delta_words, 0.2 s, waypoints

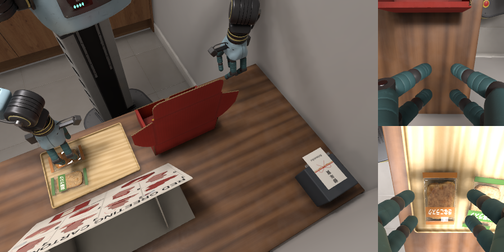R -365 701 318, 0 100 0, 47 0 -88, 61, tips 18 -39 130, 19 39 131, -19 39 131, -19 -39 131. L 153 616 577, 0 100 0, -46 0 89, 22, tips 19 19 131, 19 -19 131, -19 -19 131, -19 19 131. Base. Camera 774, 3 87 50, 100 -3 0

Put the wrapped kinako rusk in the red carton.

R left 14 down 22 near 5 cw 1 open 1i500501500m500500500r500500500 L right 0 open 1t500501500i500500500m500500500r500500500 B500500500
